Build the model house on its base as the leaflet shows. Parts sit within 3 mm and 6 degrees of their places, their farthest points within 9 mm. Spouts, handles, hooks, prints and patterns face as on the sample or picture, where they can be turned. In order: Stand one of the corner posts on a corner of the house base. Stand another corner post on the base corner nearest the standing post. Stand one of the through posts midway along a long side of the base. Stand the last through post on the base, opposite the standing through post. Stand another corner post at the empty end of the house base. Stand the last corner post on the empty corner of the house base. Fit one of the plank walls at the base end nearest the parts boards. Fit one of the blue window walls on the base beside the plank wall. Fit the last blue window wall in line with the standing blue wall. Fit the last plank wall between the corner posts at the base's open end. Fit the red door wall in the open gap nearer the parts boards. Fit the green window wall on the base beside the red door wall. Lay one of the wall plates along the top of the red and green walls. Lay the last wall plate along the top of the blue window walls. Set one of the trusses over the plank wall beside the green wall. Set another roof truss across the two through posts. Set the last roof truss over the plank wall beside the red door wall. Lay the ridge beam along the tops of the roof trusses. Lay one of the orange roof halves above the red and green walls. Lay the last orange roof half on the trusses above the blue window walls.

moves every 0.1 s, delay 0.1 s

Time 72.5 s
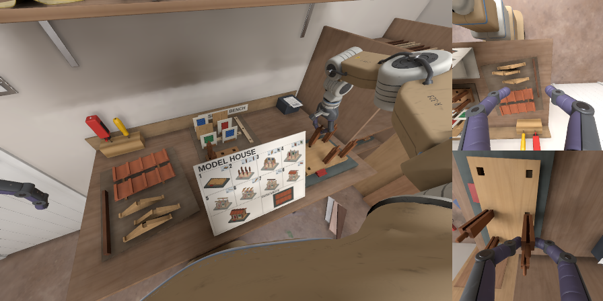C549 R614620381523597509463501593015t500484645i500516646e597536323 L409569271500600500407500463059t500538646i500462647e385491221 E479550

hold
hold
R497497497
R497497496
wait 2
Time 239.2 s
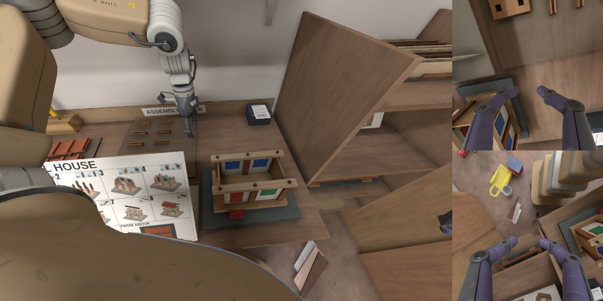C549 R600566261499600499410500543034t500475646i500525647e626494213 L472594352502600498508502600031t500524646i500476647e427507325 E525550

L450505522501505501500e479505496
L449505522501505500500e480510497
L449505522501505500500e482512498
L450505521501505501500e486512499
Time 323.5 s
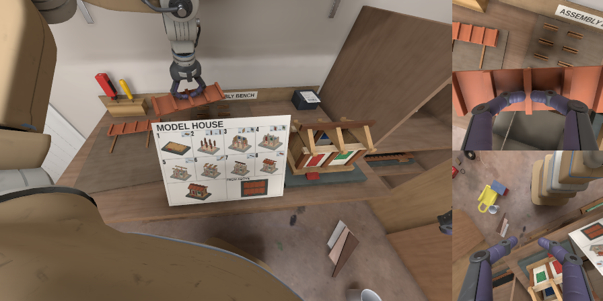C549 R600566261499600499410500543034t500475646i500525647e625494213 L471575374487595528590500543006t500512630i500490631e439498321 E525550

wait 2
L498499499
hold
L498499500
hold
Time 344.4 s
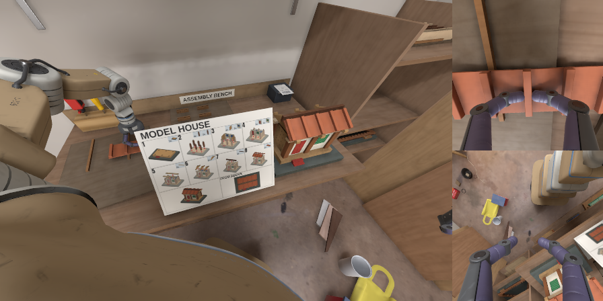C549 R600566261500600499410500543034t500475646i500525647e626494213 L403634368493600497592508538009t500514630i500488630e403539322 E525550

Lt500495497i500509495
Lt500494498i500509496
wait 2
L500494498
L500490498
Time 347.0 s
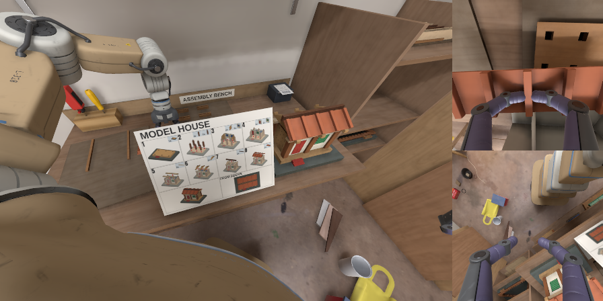C549 R600566261500600499410500543034t500475646i500525647e625494213 L451613355500598480594507534007t500513630i500490630e421524329 E525550

L515497497499500499500e515498503
Le507498501
L500498499500500499500
hold
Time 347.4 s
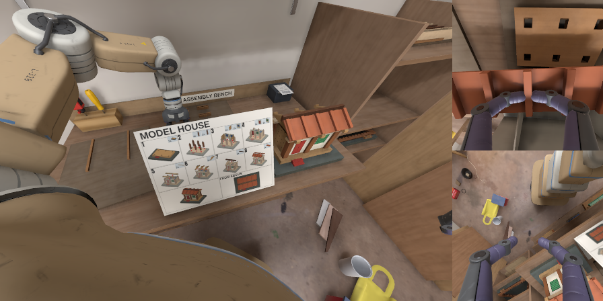C549 R600566260500600499410500543034t500475646i500525647e625494213 L459612354502597477594506533007t500513630i500490630e427523330 E525550

hold
B503499500
B508496500
L500499499 B515493500
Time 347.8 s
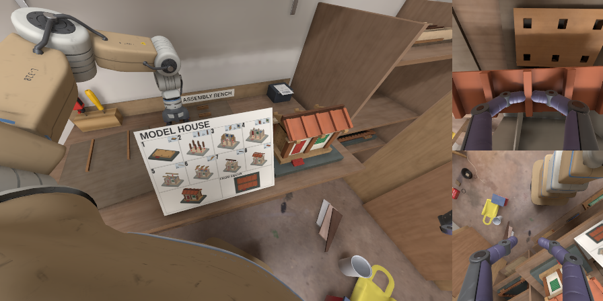C549 R600566261500600499410500543034t500475646i500525647e626494213 L460612354502597478594505533007t500513630i500490630e427523330 E525550

B521490500
B526487500
B531484501
B535482501
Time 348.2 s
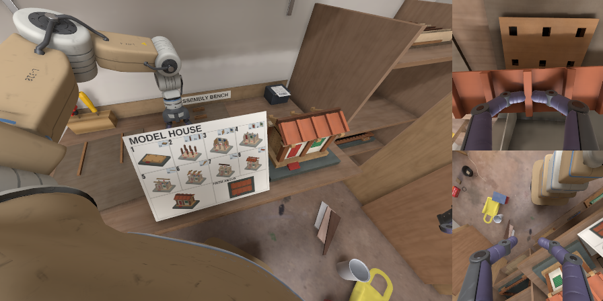C549 R601566261500600499410500543034t500475646i500525647e626494213 L460612355502597478594505533007t500513630i500490630e427523330 E525550

B538481500
B542480500
B543479501
B544478501
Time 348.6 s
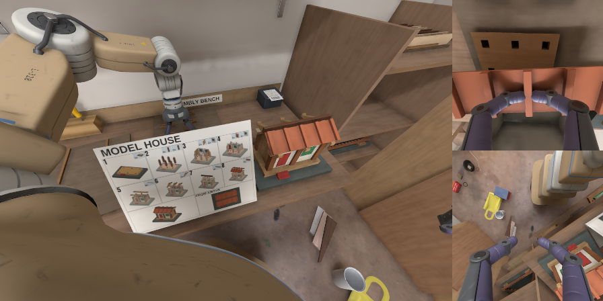C549 R600566261500600499410500543034t500475646i500525647e626494213 L460612354502597478594505533007t500513630i500490630e427523330 E525550

B546478500
B545478500
B543479500
B541480501
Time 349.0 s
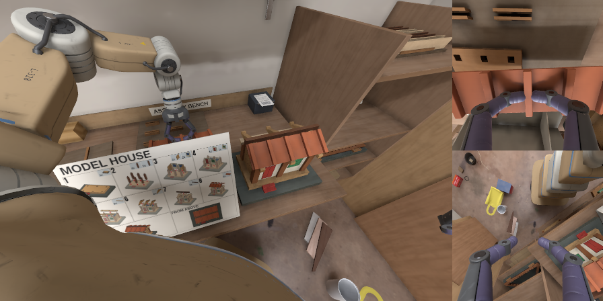C550 R600566261499600499410500543034t500475646i500525647e625494213 L459612354502597478594505533007t500513630i500490630e426523330 E525550

B538482501
B534483500
B528486500
B524488500
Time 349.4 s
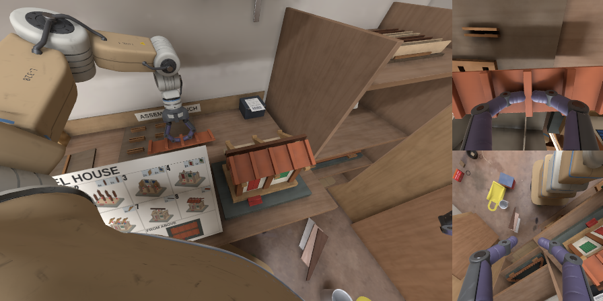C550 R600566260499600499410500543034t500475646i500525647e625494212 L459612354502597478594506533007t500513630i500490630e426523329 E525550

B518491500
B512494500
hold
hold
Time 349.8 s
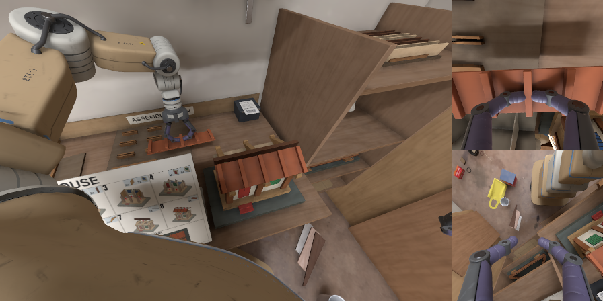C550 R600566260499600499410500543034t500475646i500525647e625494212 L459612354502597478594506533007t500513630i500490630e425523329 E525550

hold
hold
hold
hold
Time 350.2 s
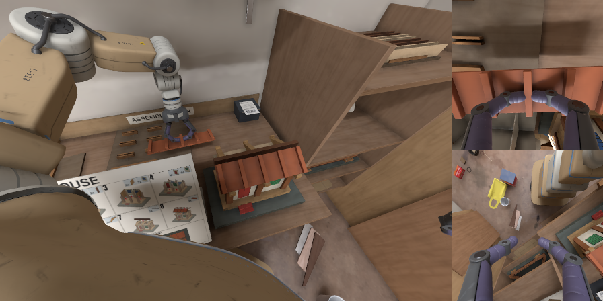C549 R600566260500600500410500543034t500475646i500525647e626494213 L459612354502597478594505533007t500513630i500490630e427523330 E525550

hold
hold
L511491496499500499500
L524484494497501498500
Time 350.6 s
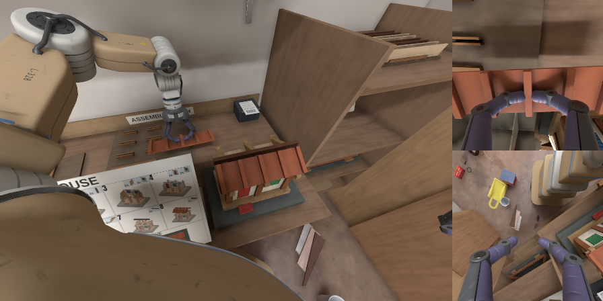C549 R600566261499600499410500543034t500475646i500525647e626494213 L459612354502597478594505533007t500513630i500490630e426523330 E525550

L537477492495501498500e533486501
L544472489494501497500e540481499
L547470487494501497500e541483497
L547471485494501497500e541486495
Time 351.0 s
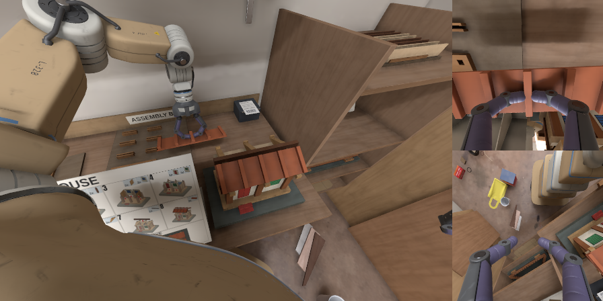C550 R600566261500600499410500543034t500475646i500525647e625494213 L474603351505596471595504531007t500513630i500490630e437518330 E525550

L548471483493502496500e542487492
L547473481493502496500e542490491
L547476478493501497500
L547479475494501497500
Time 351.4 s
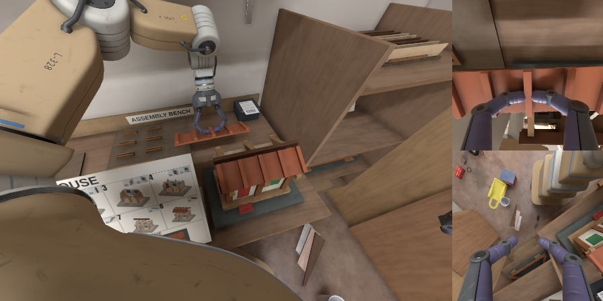C549 R600566260500600499410500543034t500475646i500525647e625494213 L494592345509592462596503529007t500513630i500490630e453512327 E525550

L546483473494501496500
L545485471493501496500e531500488
L538490474495501497500
L530494479497500498500
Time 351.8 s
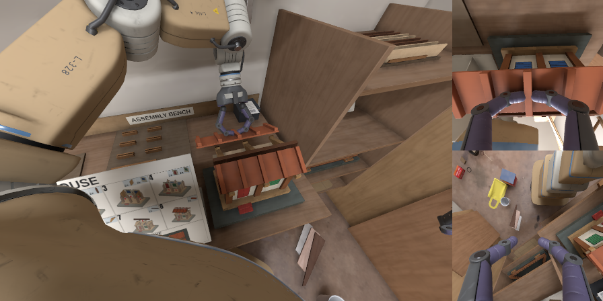C549 R600566260499600499410500543034t500475646i500525647e625494213 L514585334512588454596501527007t500513630i500490630e467511322 E525550

L517502487
L505510494499500499500
L499508499
hold
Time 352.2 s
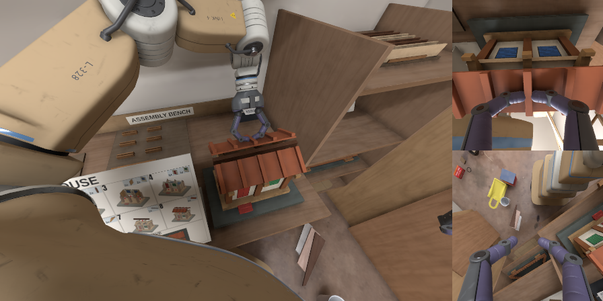C549 R600566261499600499410500543034t500475646i500525647e625494213 L523585328513586451596501526007t500513630i500490630e472513321 E525550

hold
hold
L498499498
hold
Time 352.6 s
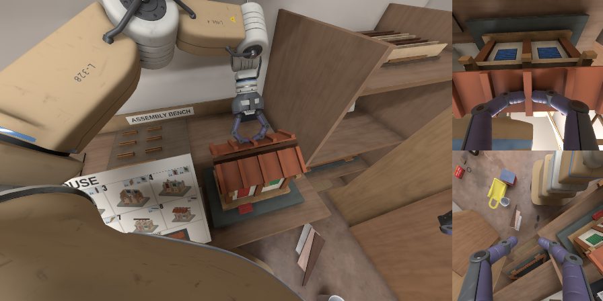C549 R600566260499600499410500543034t500475646i500525647e625494213 L523586328513586451596500526007t500513630i500490630e472513321 E525550

L498502499
L498505499
L498507499
L498507499
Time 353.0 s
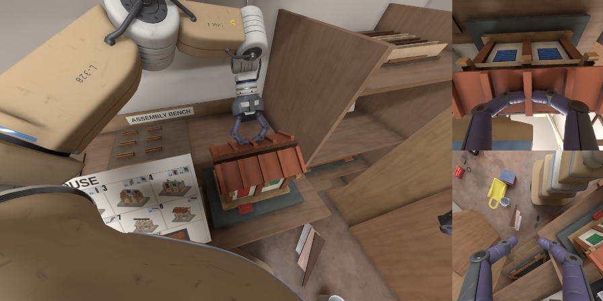C549 R600566261499600499410500543034t500475646i500525647e625494213 L523588328513586451596500526007t500513630i500490630e472514322 E525550

L498506498
L498505498
hold
hold
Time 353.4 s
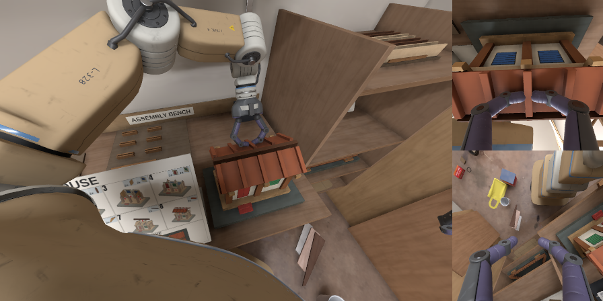C549 R600566261499600499410500543034t500475646i500525647e625494213 L523590328513586451596500526007t500513629i500490630e472516322 E525550

Lt500496498i500507496
L498500498t500499500i500503499
L498499498t500501500i500499500
L498497498t500503500i500497500
L498489498t500505500i500495500
L498480498500499500500t500508500i500491500
L497474498501492501500t500504501
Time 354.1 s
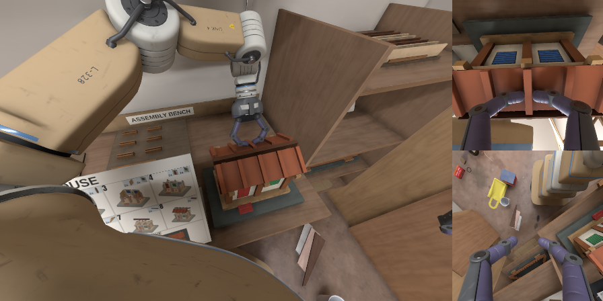C549 R600566260499600499410500543034t500475646i500525647e625494213 L523589328513586451596500526013t500516629i500487630e472515322 E525550

L496470498503483501500i500496501
L494467498505474502500e458483509
L493464498506469503500e454478504
L491463497506467504500e462479499
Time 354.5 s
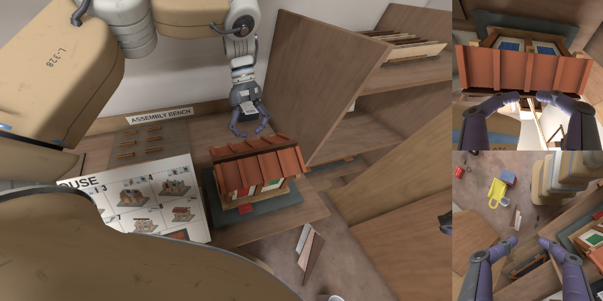C549 R600566261499600499410500543034t500475646i500525647e625494213 L523577329521589459588501547024t500521630i500480631e461509324 E525550

L490463498505466505500e469480494
L485466500504467506500e474478490
L480470500503467506500e476476487
L473478500503467506500e475478486
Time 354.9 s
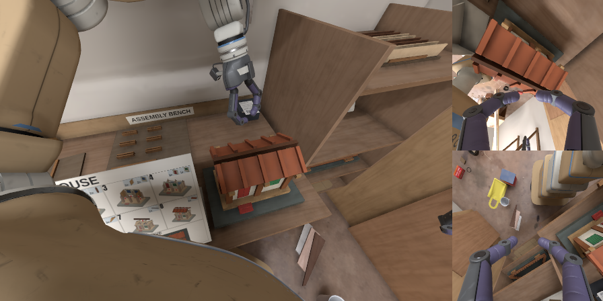C549 R600566261499600499410500543034t500475646i500525647e625494213 L519562329530593480556500583023t500521630i500480631e446499322 E525550

L468486498502466507500e475482485
L466495495501467508500e478485486
L466502492500467508500e481489489
L466508490499466508500e484490489
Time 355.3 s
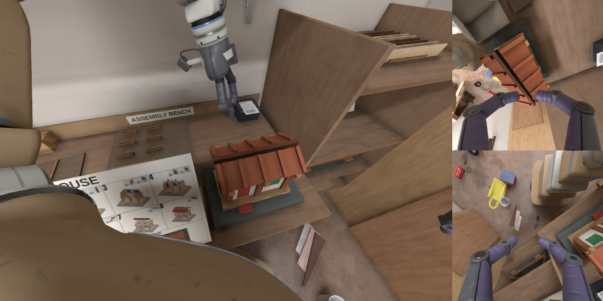C549 R600566261499600499410500543034t500475646i500525647e625494213 L507556329527596497511500599023t500521630i500480631e434491316 E525550

L467511489498467507500e487494492
L467510491498467507500e489494491
L466507494497467507500e491494491
L465505496496466507500e491495492
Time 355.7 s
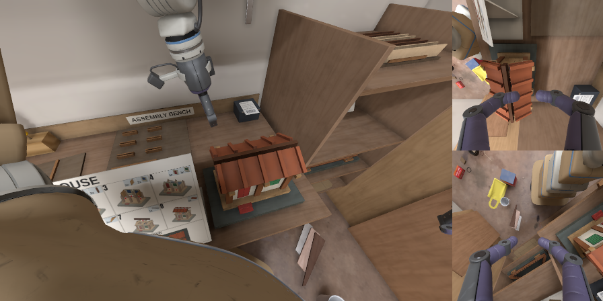C549 R600566261499600499410500543034t500475646i500525647e625494213 L493560326516599506463500593023t500521630i500480631e427488312 E525550

L465503498495467506500e491494491
L465501500494467506500e489496492
L467500501494469505500
L474500501496476504500
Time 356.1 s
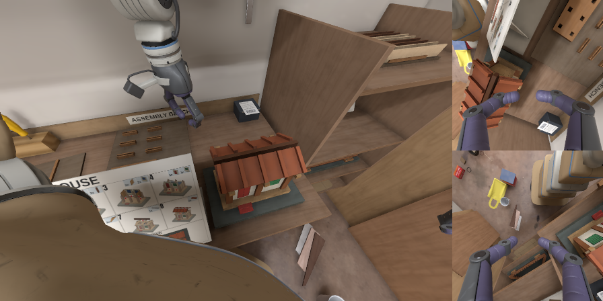C549 R600566261499600499410500543034t500475646i500525647e625494213 L478562325504600504424501565023t500521630i500480631e421486308 E525550

L481499500497483503500
L490499500
L496499499499497500500
L500499499500500500500
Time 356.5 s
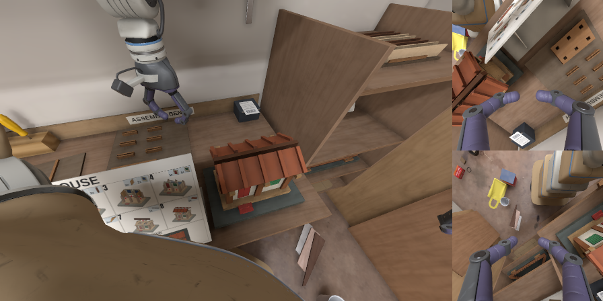C549 R600566261499600499410500543034t500475646i500525647e626494213 L470562326500600500409500542023t500521630i500480631e418487307 E525550

hold
Lt500505500i500495500
Lt500513502i500483506
Lt500516509i500482512
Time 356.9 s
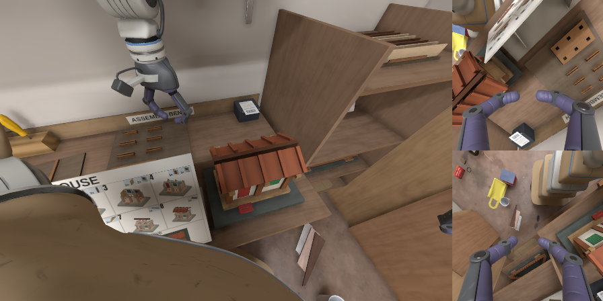C549 R600566261499600499410500543034t500475646i500525647e625494213 L470562326500600500409500542025t500522630i500479631e418487308 E525550

Lt500518514
Lt500511511i500490508
hold
Lt500502501
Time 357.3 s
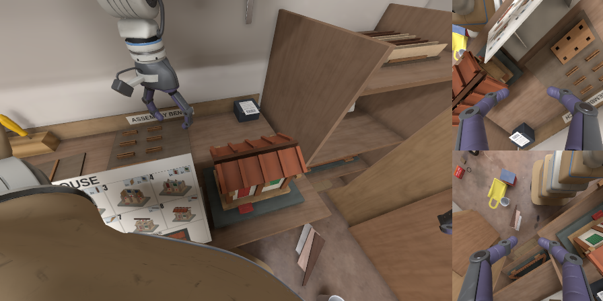C549 R600566261499600499410500543034t500475646i500525647e626494213 L470562326500600500409500542065t500542644i500460643e418487308 E525550

Lt500501500
hold
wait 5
L498499499
hold
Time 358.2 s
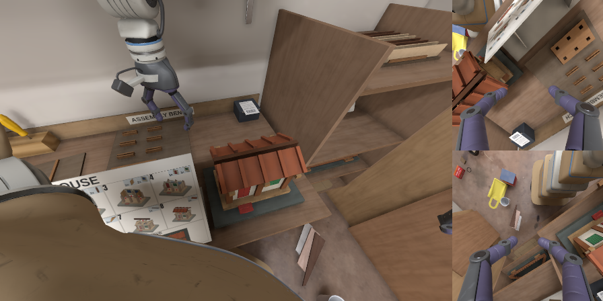C549 R600566261499600499410500543034t500475646i500525647e626494213 L470562326500600500409500542070t500544645i500457645e418487308 E525550

hold
hold
hold
hold
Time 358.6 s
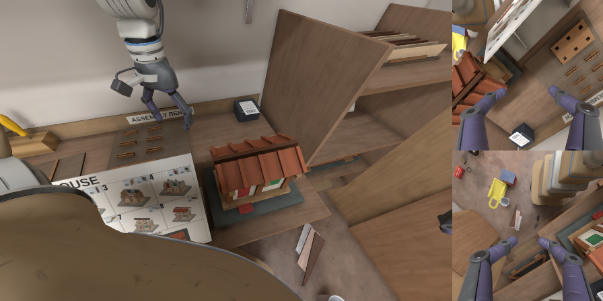C549 R600566261499600499410500543034t500475646i500525647e626494213 L469563326500600500409500542070t500544645i500457645e417487307 E525550

hold
hold
hold
hold
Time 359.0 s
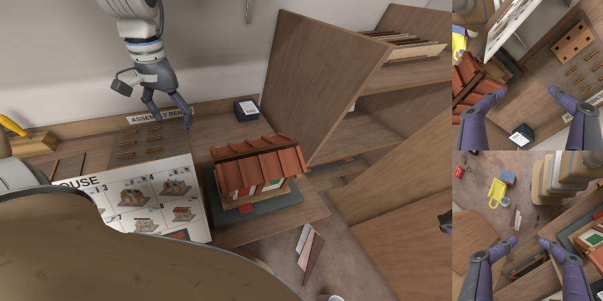C549 R600566261499600499410500543034t500475646i500525647e626494213 L469563326500600500409500542070t500544645i500457645e417487308 E525550

hold
hold
hold
hold
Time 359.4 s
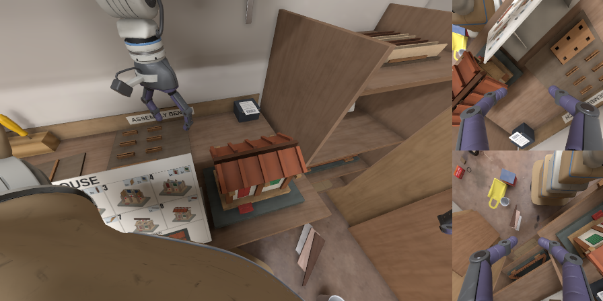C549 R600566261499600499410500543034t500475646i500525647e626494213 L469563326500600500409500542070t500544645i500457645e417487308 E525550

done
